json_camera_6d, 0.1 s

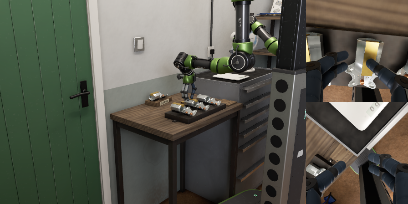R 564 -292 1940, 2 96 28, 100 -3 3, 39, tips 0 -29 145, 12 28 146, -12 28 146. L 213 -28 1741, 2 96 28, 69 -21 69, 31, tips 0 25 146, 12 -23 147, -12 -24 147. Base. Camera 558, -2 -96 -28
{"right": {"position": [0.564, -0.292, 1.940], "rotation": [-0.042, -0.274, 0.961, 0.999, -0.032, 0.035], "gripper": 0.039, "thumb": [0.000, -0.029, 0.145], "index": [0.012, 0.028, 0.146], "middle": [-0.012, 0.028, 0.146]}, "left": {"position": [0.213, -0.028, 1.741], "rotation": [-0.719, -0.180, 0.671, 0.695, -0.213, 0.687], "gripper": 0.031, "thumb": [0.000, 0.025, 0.146], "index": [0.012, -0.023, 0.147], "middle": [-0.012, -0.024, 0.147]}, "base": [0.000, 0.000, 0.000]}

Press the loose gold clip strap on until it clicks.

{"right": {"position": [0.565, -0.292, 1.940], "rotation": [-0.042, -0.274, 0.961, 0.999, -0.032, 0.035], "gripper": 0.039, "thumb": [0.000, -0.029, 0.145], "index": [0.012, 0.027, 0.147], "middle": [-0.012, 0.027, 0.146]}, "left": {"position": [0.214, -0.016, 1.745], "rotation": [-0.719, -0.180, 0.671, 0.694, -0.210, 0.688], "gripper": 0.032, "thumb": [0.000, 0.025, 0.146], "index": [0.012, -0.024, 0.147], "middle": [-0.012, -0.024, 0.147]}, "base": [0.000, 0.000, 0.000]}
